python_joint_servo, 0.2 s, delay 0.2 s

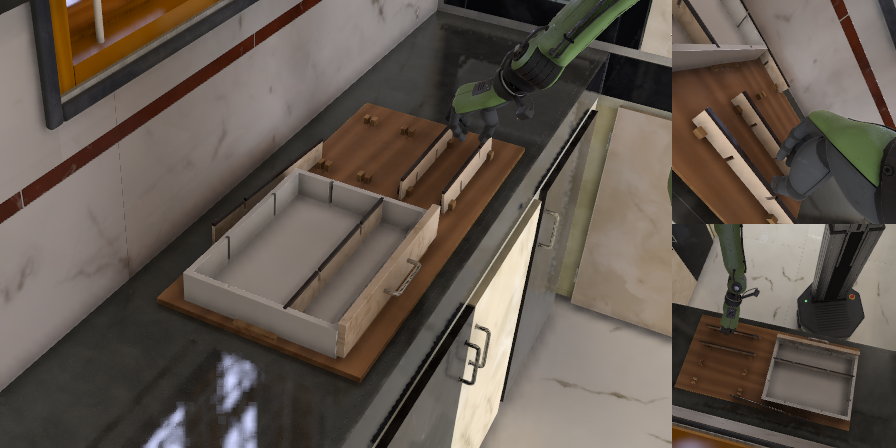R joints -57 93 88 -21 89, 343 -624 117, -9 -35 -93, 98 -18 -3, 22, tips 15 28 124, 21 65 125, 4 65 125, -13 66 122. Torso joints 802. Base. Camera 413 1001 1017, 9 -82 -57, -99 -14 5
arm.servo_j([-0.997, 1.623, 1.530, -0.361, 1.556])
arm.gripper.move(0.022)
arm.move_thumb(0.015, 0.028, 0.124)
arm.move_index(0.021, 0.065, 0.125)
arm.move_middle(0.004, 0.065, 0.125)
arm.move_ring(-0.013, 0.066, 0.122)
torso.move(0.802)
base.move(0.000, 0.000, 0.000)

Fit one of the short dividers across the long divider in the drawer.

arm.servo_j([-0.966, 1.589, 1.533, -0.362, 1.399])
arm.move_index(0.022, 0.065, 0.125)
arm.move_middle(0.004, 0.064, 0.125)
arm.move_ring(-0.013, 0.065, 0.122)
